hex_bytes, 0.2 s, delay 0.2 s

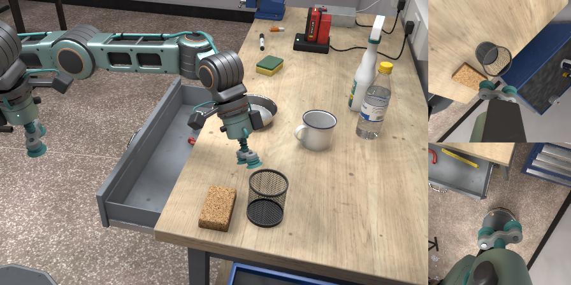R -309 441 583, 7 99 14, 30 11 -95, 40. L 76 526 631, 31 87 -38, 33 -47 -82, 40. Camera 826, 1 60 80, 100 -1 0

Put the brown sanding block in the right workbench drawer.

80080080080080080000075D7A08328F276C954000
